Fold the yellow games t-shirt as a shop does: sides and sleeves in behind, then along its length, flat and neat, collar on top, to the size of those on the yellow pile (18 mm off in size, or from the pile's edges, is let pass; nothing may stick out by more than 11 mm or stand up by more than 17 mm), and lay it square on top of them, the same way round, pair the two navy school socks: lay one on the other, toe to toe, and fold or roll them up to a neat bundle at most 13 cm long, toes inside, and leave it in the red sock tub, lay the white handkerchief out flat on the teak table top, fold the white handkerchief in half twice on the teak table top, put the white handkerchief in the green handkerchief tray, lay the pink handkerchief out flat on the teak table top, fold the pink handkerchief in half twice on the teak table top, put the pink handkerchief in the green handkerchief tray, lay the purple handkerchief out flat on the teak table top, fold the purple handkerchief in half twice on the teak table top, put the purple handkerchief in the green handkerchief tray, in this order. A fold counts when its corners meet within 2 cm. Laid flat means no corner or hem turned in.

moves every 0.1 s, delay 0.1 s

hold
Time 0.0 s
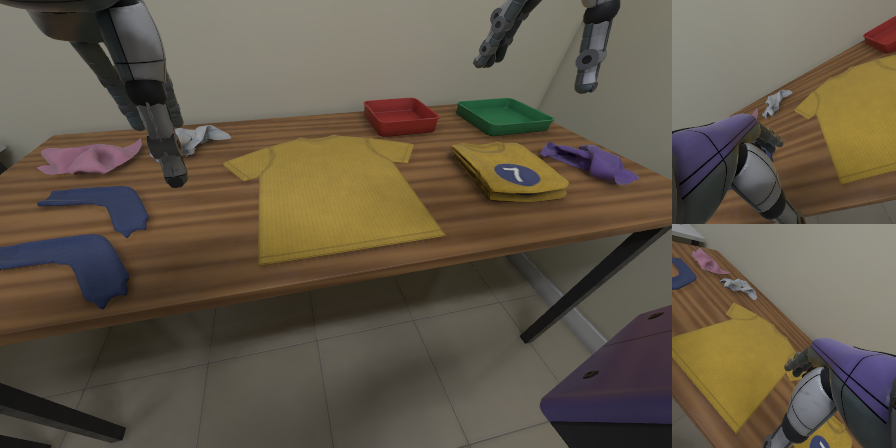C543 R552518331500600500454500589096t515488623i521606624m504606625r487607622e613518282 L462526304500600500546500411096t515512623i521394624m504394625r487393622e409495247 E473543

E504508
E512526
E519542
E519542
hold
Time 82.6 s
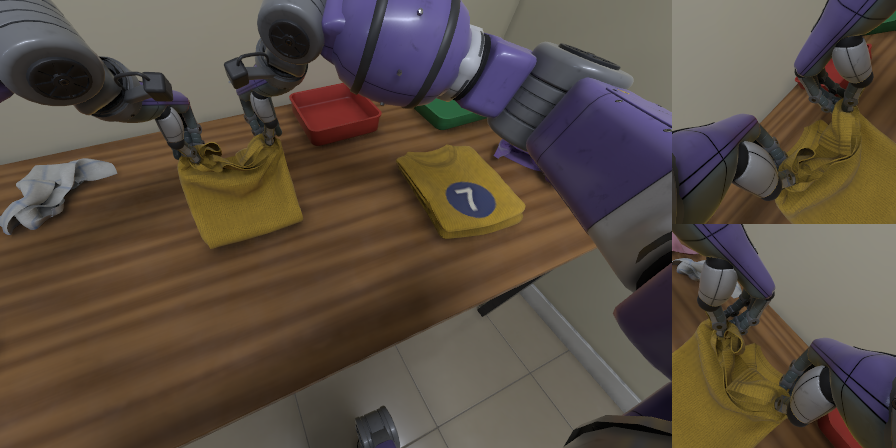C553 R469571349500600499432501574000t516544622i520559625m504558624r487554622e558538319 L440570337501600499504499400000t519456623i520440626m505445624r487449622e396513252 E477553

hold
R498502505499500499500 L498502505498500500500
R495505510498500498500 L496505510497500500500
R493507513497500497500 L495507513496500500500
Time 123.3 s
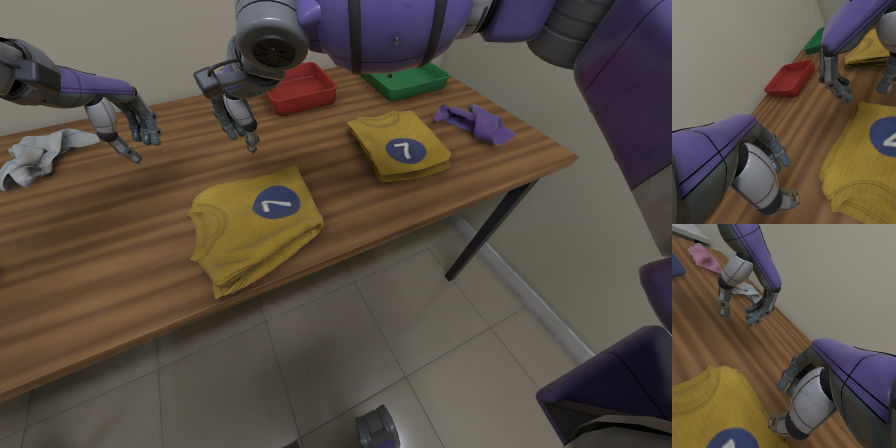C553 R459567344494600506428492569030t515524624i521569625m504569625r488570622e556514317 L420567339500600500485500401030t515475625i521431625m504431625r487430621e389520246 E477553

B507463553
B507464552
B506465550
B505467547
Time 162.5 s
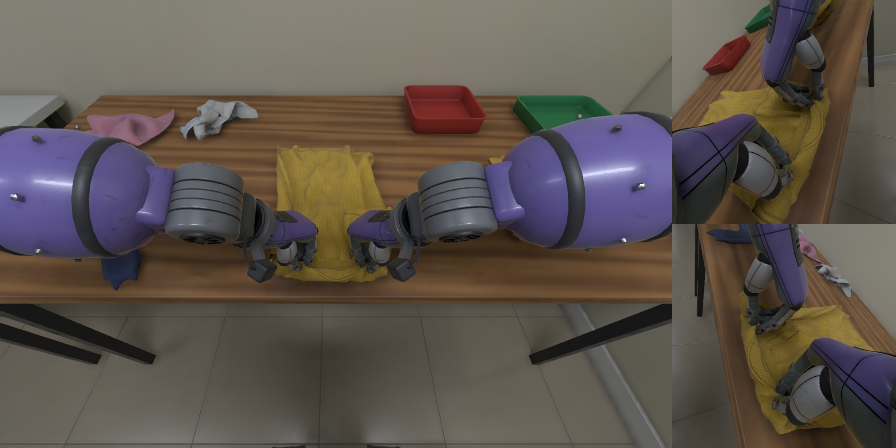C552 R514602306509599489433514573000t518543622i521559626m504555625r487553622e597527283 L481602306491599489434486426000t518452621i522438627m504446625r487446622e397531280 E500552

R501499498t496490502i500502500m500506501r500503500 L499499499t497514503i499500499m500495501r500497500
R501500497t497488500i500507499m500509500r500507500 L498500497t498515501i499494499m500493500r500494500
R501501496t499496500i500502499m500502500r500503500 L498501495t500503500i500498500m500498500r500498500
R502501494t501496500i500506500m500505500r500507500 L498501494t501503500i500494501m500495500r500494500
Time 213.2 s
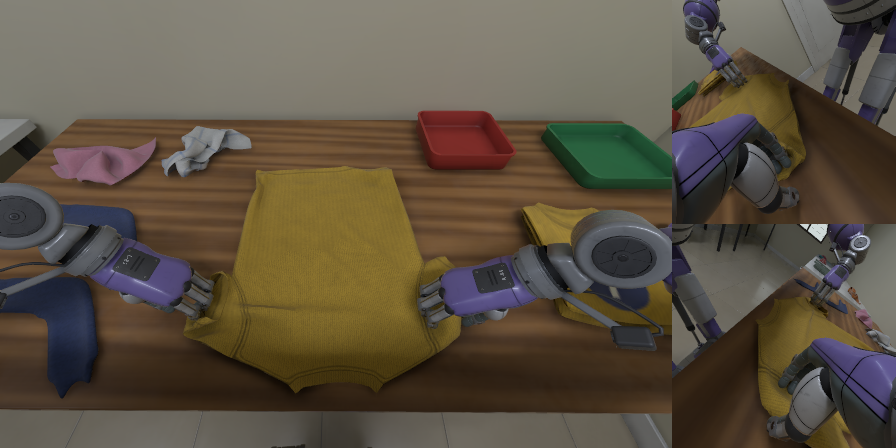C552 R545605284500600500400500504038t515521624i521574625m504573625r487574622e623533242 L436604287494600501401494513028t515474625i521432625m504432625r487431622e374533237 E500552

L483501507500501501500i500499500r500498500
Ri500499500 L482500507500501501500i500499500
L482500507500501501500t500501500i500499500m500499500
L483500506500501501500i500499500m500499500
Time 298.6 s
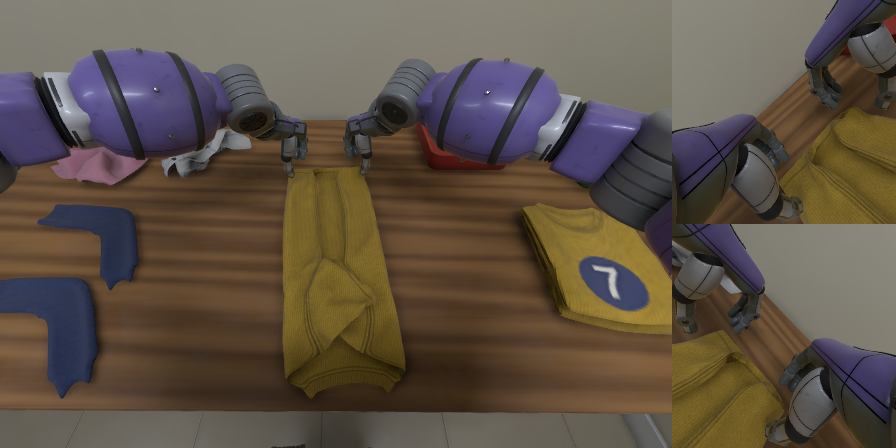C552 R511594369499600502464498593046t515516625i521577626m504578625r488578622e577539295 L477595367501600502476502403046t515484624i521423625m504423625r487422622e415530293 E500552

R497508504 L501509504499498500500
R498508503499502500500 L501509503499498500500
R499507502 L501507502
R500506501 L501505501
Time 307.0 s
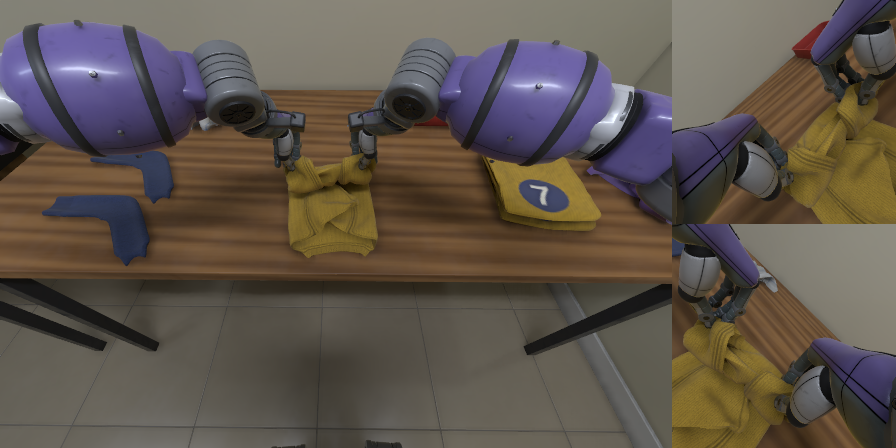C551 R512584355501600499467501594000t517545621i521561627m503557625r487550622e585537293 L476584353499600499479499402000t518453621i521440627m505448624r487450622e408526290 E500552

hold
hold
hold
hold
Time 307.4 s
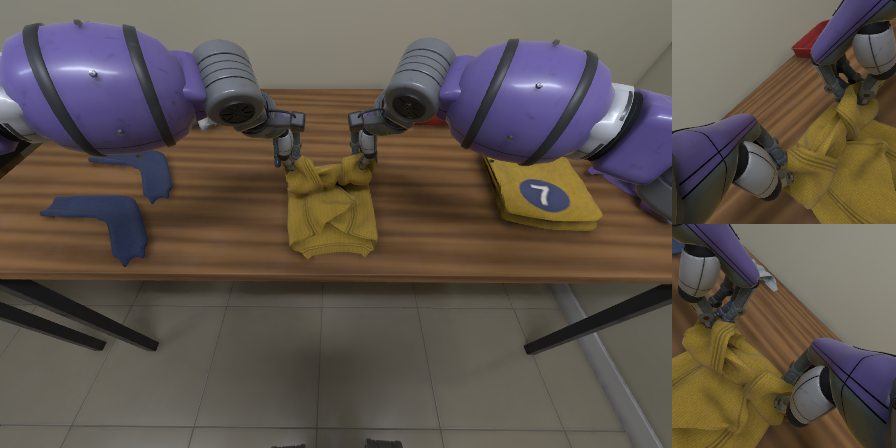C552 R512585354501600499467501594000t517545621i521561627m503557625r487550622e585536291 L476585353499600499479498402000t518453621i521440627m505448624r487450622e408526288 E500552

hold
hold
hold
R501501497503500501500 L500501496503500500500
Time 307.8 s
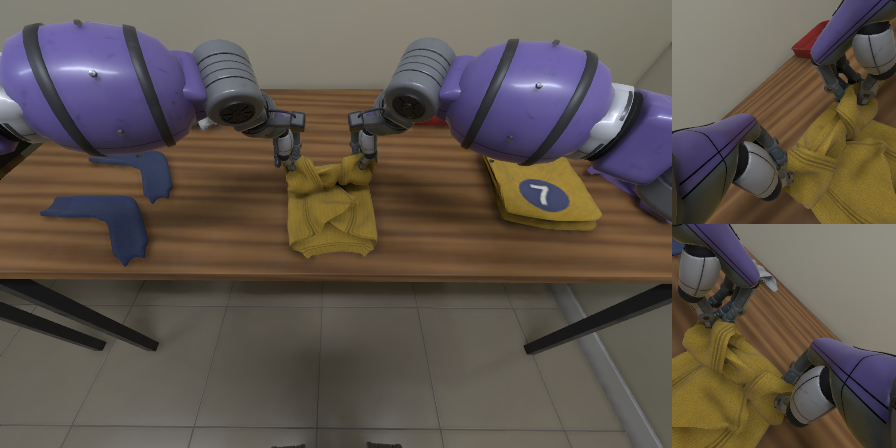C552 R512585354501600499467501594000t517545621i521561627m503557625r487550622e585536291 L476584352499600499479498402000t518453621i521440627m505448624r487450622e408526288 E500552

R501502494506500502500 L501502493506500499500
R501502491507499503500 L501503490508500498500
R502503489508499503500 L501503488509500498500
R502504488509499503500 L501504487510499498500
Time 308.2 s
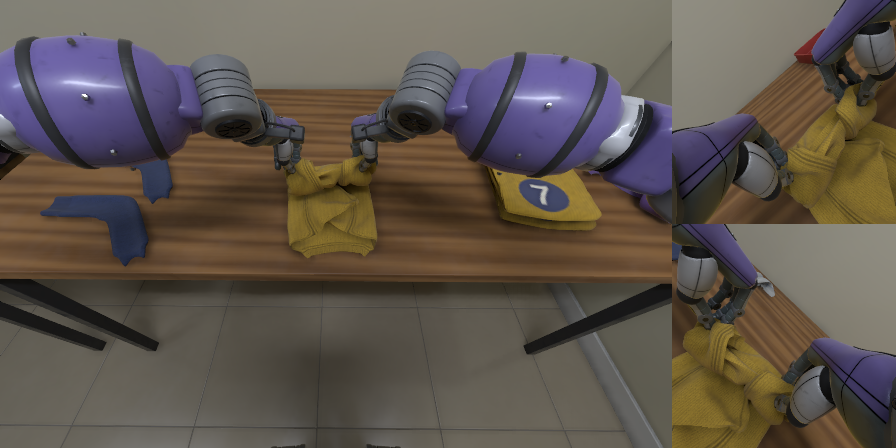C552 R513585353498600506467494594000t517545621i521561627m503557625r487550622e588538289 L477585350501600506479506402000t518453621i521440627m505448624r487450622e405527287 E500552

R502505488510499504500 L502505487510499498500
R502507487511499504500 L501507486511500497500
R502507487511499504500 L501507485511500497500
R502508486511499504500 L501508485512500498500
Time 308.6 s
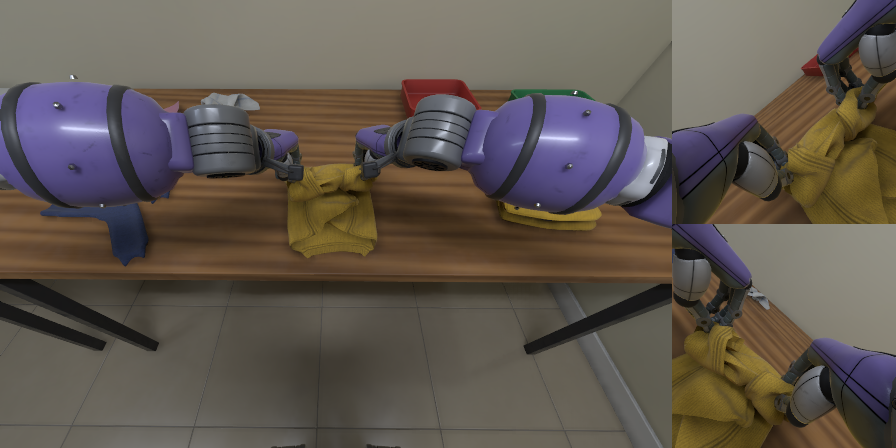C552 R513587348493598521466478592000t517546621i521561627m503557625r487550622e594543284 L477587345504598521481522404000t518453621i521440627m505448624r487450622e401532283 E500552

R503509486512499505500 L502509485513499498500e495517493
R503510486512499505500t504532480 L502510485513499497500m499511494e496517493
R503511486512499505500i498468485 L502511485513500497500
R502511488511499504500 L502511487511500498500r500501500
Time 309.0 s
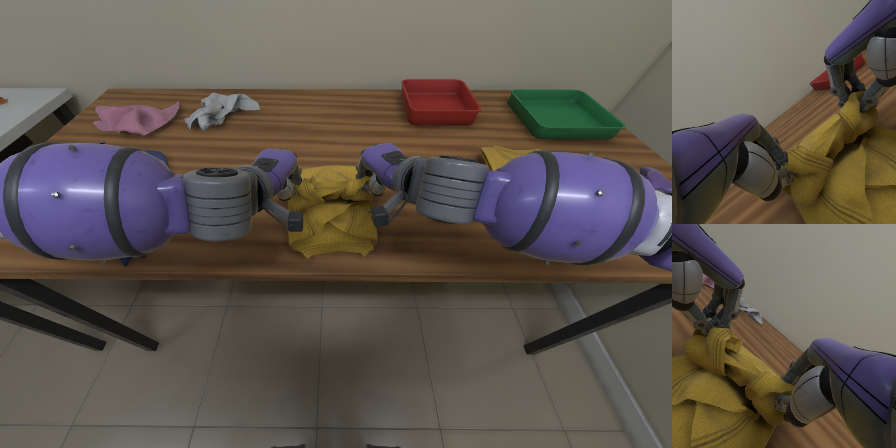C552 R514590343486592537467460586000t517546621i521561627m503557625r487550622e600551276 L478590339507592539483540410000t518452621i521439627m504448624r487450622e398539280 E500552

R502510489510500504500m501485493 L502511488510499498500i498532484m502507496
R503510490509500504500e506513485 L502510489509499498500i498532485
R502508491507499503500 L501508491508500499500
R501506494504499502500t504533479r500499500 L500505495505500499500t504468480
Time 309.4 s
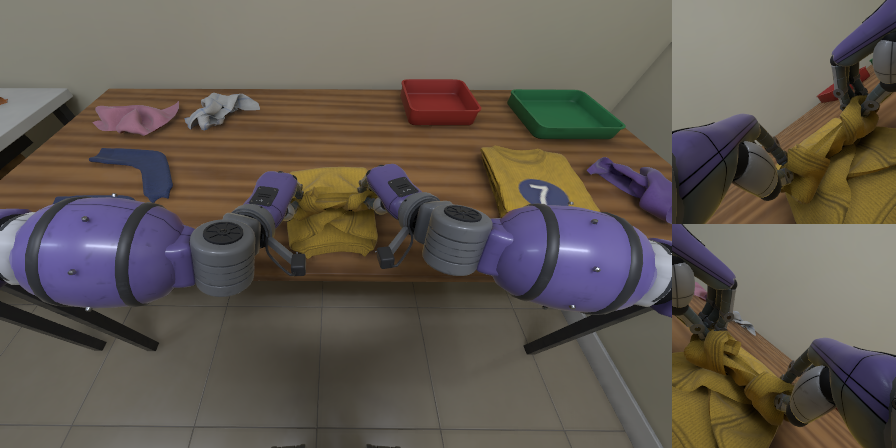C552 R515594338480584550469446578000t518546621i522561627m501556625r487550622e603558269 L479594335510584553485553417000t518452620i521439627m503452622r487451622e398548277 E500552

Rm504487493 L500503498
R500500501i497467484 Li497533484r500501500
Lt503469479
hold
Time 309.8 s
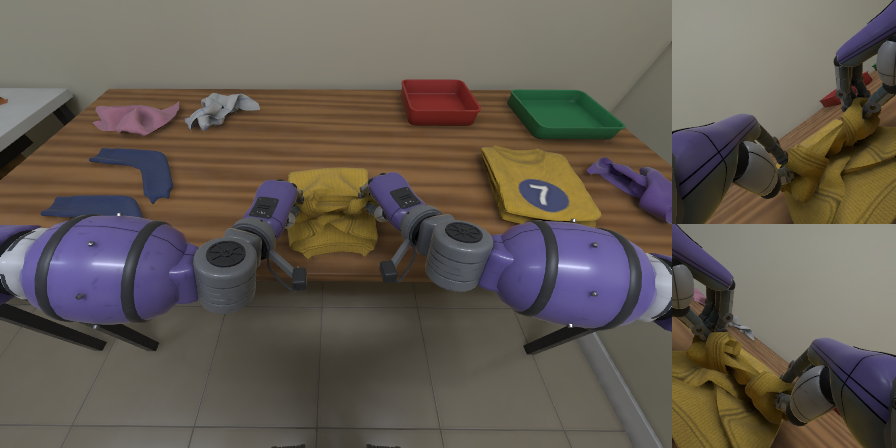C552 R515596337478582553470443576000t519547621i522561627m504556625r487550622e604559267 L479596333511582556486557419000t518451621i522438627m503452622r487451622e398550276 E500552

Lt503469479m502507497
hold
hold
B494500500
Lt503468479m501507496 B484499500
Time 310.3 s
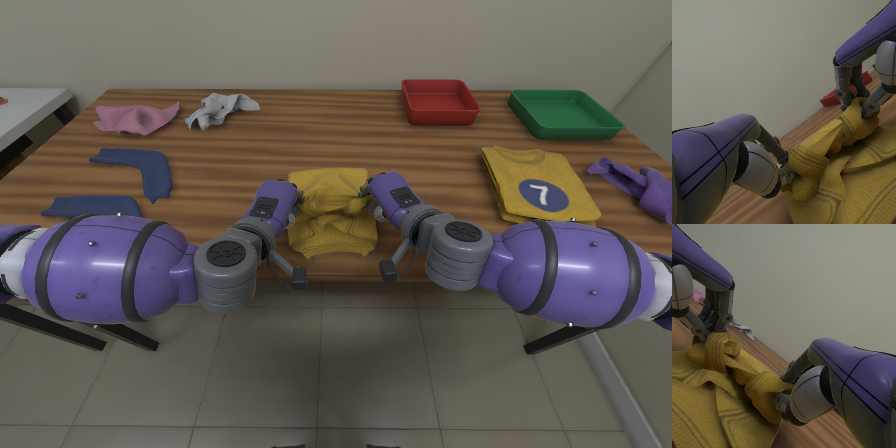C552 R515596337478582553470443576000t519547621i522561627m505556625r487549622e604559267 L479596333511582556485557419000t519451621i523439627m504452623r487452622e398550276 E500552

B480498500
R500498497501500500500 B487499500
Li496534484
hold
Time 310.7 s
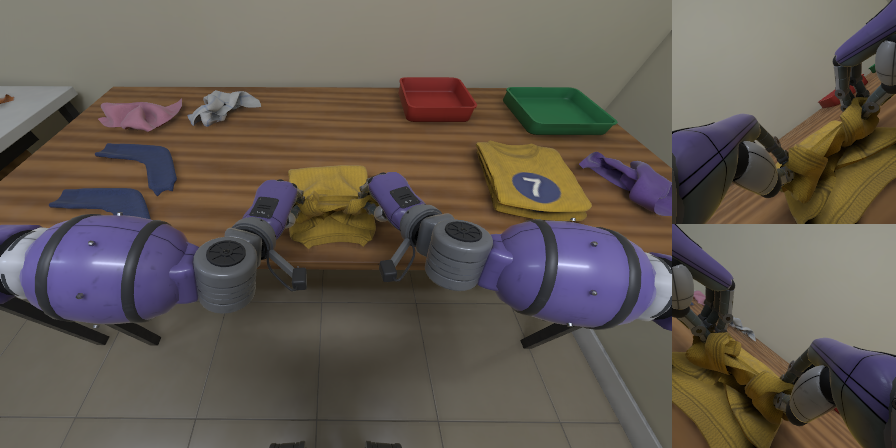C551 R515595338478582554470442576000t519547621i522561627m505556625r487549622e603560269 L479595334510582557485558420000t519451621i523438627m503453622r487452622e398551277 E500552

hold
R501499498 Lt503468478
L500499499r500501500
hold
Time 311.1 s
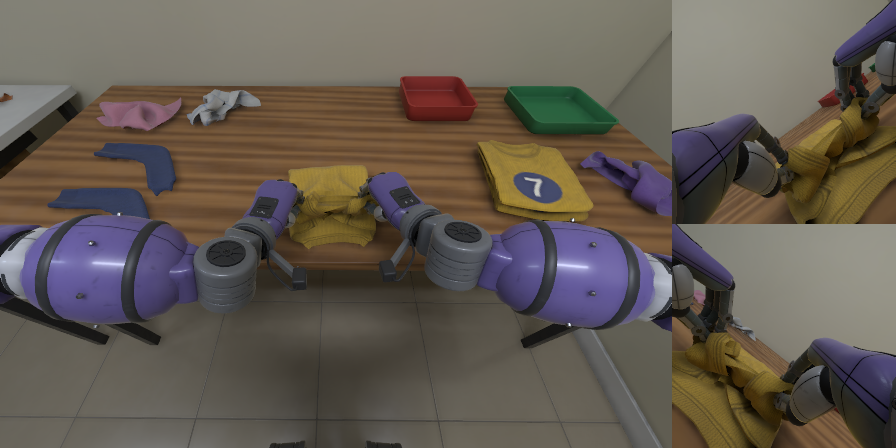C552 R515596337478582553470442576000t519547621i522561627m505556625r487549622e604560267 L479596333511582556485557419000t518451621i522438627m503454622r487452622e398550276 E500552

hold
hold
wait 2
R500501503 L500501503
R500501505 L500502505
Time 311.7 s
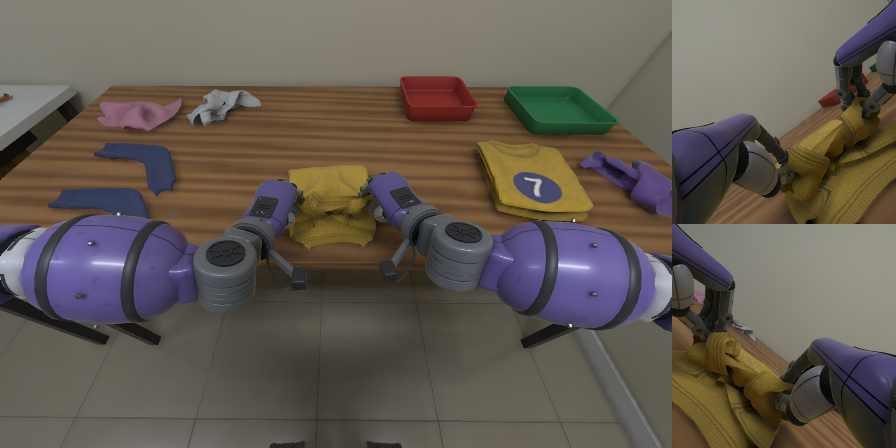C552 R515596337478582553470443576000t519547621i522561627m505556625r487549622e604560267 L479596333511582556485557419000t518451621i522438627m503454622r487453622e398550276 E500552

R499501507 L500502506
R499502507 L499502506
R500502505 L499501505
R500501503t502532480 L500501504t503469479
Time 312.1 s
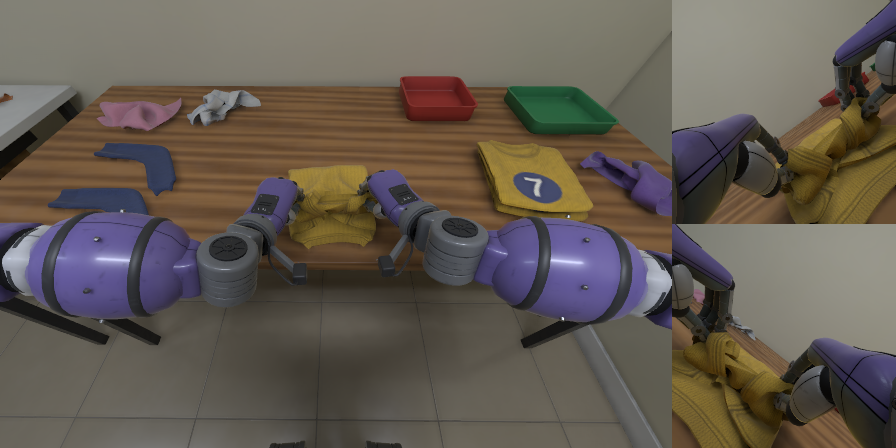C552 R515597340479582553470443576000t519547621i522561627m505556625r487549622e603560268 L479597336511582556485557419000t518451621i522438627m503454622r487453622e398550276 E500552

R500500503498500499500t500523488i498474489m499491495r500503500 L500500503497500501500t501478487i497527488m502502498r500496500
R501500502495501498500t498505499i498486495m499497498r500506500 L500500501495500501500t498496498i498516495m501497501r500494500
R501499501493501497500t497486503i500500498m499507500r500512500 L499499501494500501500t497515503i498502498m500487503r500488500
R501499500493501497500t497489503i503496498m500503500r500507500 L499499501493500501500t496512503i498506498m500490503r500493500
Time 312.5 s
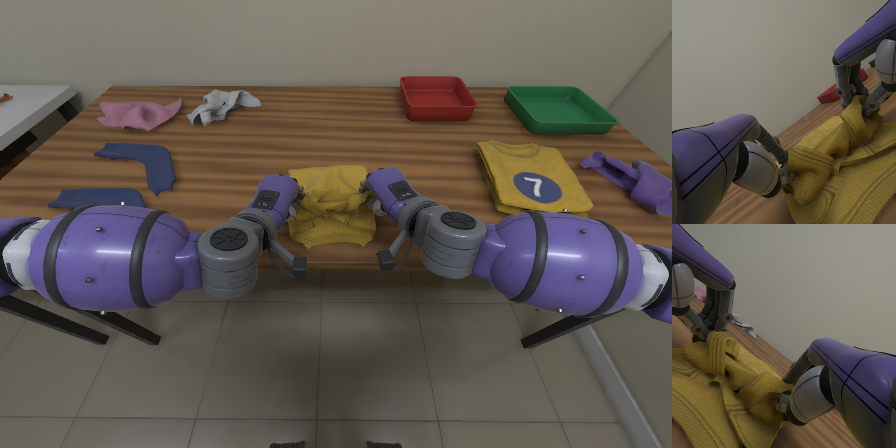C552 R515597341480584551469446578000t518545621i519562627m504555625r487552622e602559269 L479597337510584553485554417000t519451621i523438627m504452623r487450622e398549277 E500552

R501499501494501498500t497484502i502503499m500508500r500509500 L500499501493499501500t496518503i499499498m501486502r500491500
R501500501494501498500t498490501i501502500m500502500r500503500 L500499501493499501500t498508501i500499499m501496500r500497500
R501500501494501497500t499491500i500507500m500507500r500507500 L500499501494500502500t499508500i500493500m500493500r500493500
R500499501493501497500t500499500i499503500m500502500r500502500 L500499501494500502500t500501500i500497500m500499500r500497500e502490505
